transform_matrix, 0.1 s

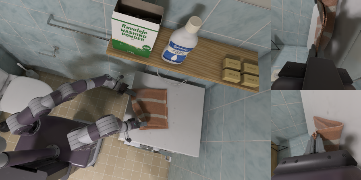R 241 -515 942, 36 -83 -43, -16 40 -90, 8. L 424 -398 950, -15 -94 -32, -5 33 -94, 9. Camera 79 -358 2062, 32 -4 -95, 22 -97 11
right matrix: -0.919 -0.160 0.361 0.241 -0.395 0.403 -0.826 -0.515 -0.013 -0.901 -0.433 0.942; gripper: 0.008
left matrix: -0.987 -0.053 -0.151 0.424 0.126 0.326 -0.937 -0.398 0.098 -0.944 -0.315 0.950; gripper: 0.009

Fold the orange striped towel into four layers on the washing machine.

right matrix: -0.841 -0.243 0.483 0.252 -0.541 0.402 -0.739 -0.553 -0.014 -0.883 -0.469 0.979
left matrix: -0.986 -0.123 -0.112 0.413 0.057 0.379 -0.924 -0.410 0.156 -0.917 -0.366 0.985; gripper: 0.008
